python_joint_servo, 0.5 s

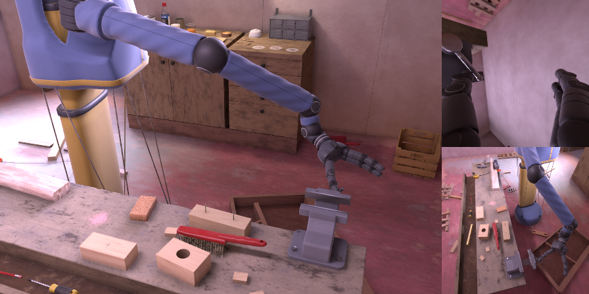R joints 81 17 -124 49 -54 -57 96, 1131 -428 986, 63 -72 -29, 77 62 13, 152, tips 0 -95 175, 15 90 178, -15 90 178. Torso joints 878. Camera 960 -1671 1775, -21 85 -49, 97 22 -3
arm.servo_j([1.420, 0.289, -2.171, 0.858, -0.946, -1.001, 1.683])
arm.gripper.move(0.152)
arm.move_thumb(0.000, -0.095, 0.175)
arm.move_index(0.015, 0.090, 0.178)
arm.move_middle(-0.015, 0.090, 0.178)
torso.move(0.878)

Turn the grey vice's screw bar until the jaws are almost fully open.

arm.servo_j([1.297, 0.192, -2.186, 0.566, -0.719, -0.897, 1.490])
arm.move_thumb(0.000, -0.089, 0.178)
torso.move(0.879)
